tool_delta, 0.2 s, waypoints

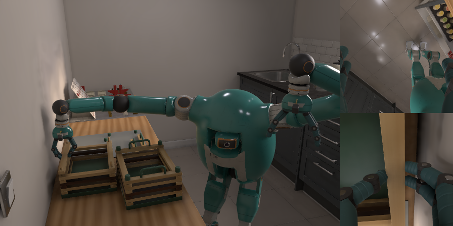R -510 616 1285, -5 100 -2, -97 -5 -24, 20, tips 0 -20 144, 12 17 146, -12 17 146. L 394 383 904, 0 100 0, -88 0 47, 126, tips 0 75 145, 12 -74 147, -12 -74 147. Base. Camera 1552, -1 31 95, 100 2 0

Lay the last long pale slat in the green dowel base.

R500499513500500500486t500528486i500479491m500477490 L500500500500500500500 B500500500
